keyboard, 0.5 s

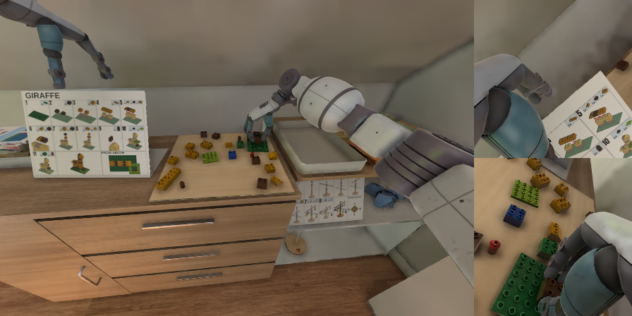R 95 351 635, 0 100 0, -100 0 7, 26, tips 21 34 153, 30 79 155, 6 81 154. L -437 82 505, 0 100 0, -20 0 -98, 119, tips 21 14 152, 30 -130 154, 6 -130 154. Base. Camera 1250, 0 59 80, 100 0 0

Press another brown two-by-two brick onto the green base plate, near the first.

R> a1 f6 k1 j1 x15
